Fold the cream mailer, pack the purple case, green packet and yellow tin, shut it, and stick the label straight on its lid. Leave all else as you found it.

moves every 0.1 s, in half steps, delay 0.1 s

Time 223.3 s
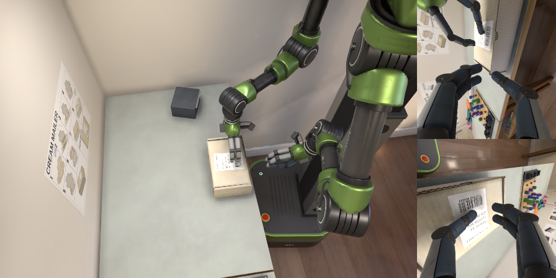C557 R519768401507573432507432427025t500475647i512518647m488517646e582710483 L550762390414550491550587505016t500517645i512484647m488484646e573687316

R525526508t500505499
R511526507
hold
hold
R502506500
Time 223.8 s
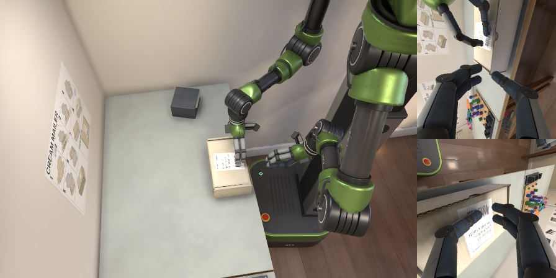C557 R522772403507573432507432427016t500484644i512518647m488517646e584710484 L550762390414550491550587505016t500517645i512484647m488484646e574687316

Rt500495501
Rt500494502
Rt500493502
hold
Rt500492503
R501488502t500491503
R501468504t500490503
R495448521
R485436542t500498500
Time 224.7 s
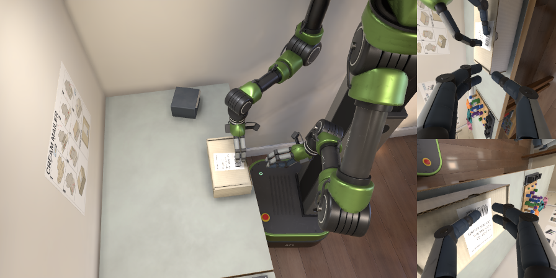C557 R522769403507573432507432427024t500477647i512518647m488517646e585710485 L550762390414550491550587505016t500517645i512484647m488484646e574687316

R478432564t500504499
R469430583t500505499
R465430590t500504499
R465434590
R473446576
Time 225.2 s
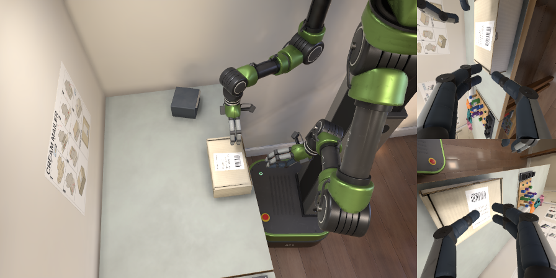C557 R516754418507573432507432427021t500480646i512518647m488517646e587710487 L550762390414550491550587505016t500517645i512484647m488484646e574687316

R479458559
R487474536
hold
hold
hold
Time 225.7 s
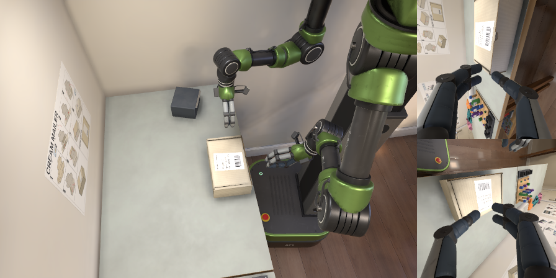C557 R512747427507573432507432427020t500480646i512518647m488517646e587710487 L550762390414550491550587505016t500517645i512484647m488484646e574687316

hold
hold
hold
hold
hold
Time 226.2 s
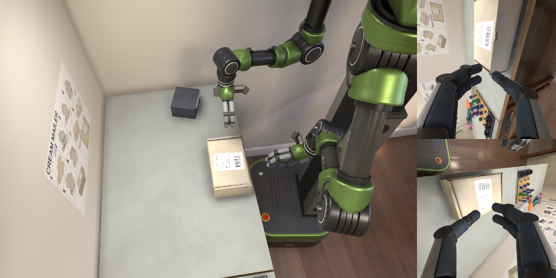C557 R512747427507573432507432427020t500480646i512518647m488517646e587710487 L550762390414550491550587505016t500517645i512484647m488484646e574687316

hold
hold
hold
hold
hold
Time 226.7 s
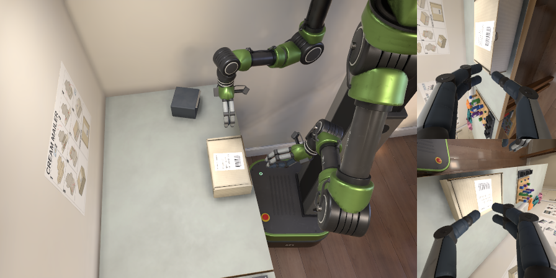C557 R512747427507573432507432427020t500480646i512518647m488517646e587710487 L550762390414550491550587505016t500517645i512484647m488484646e574687316

done
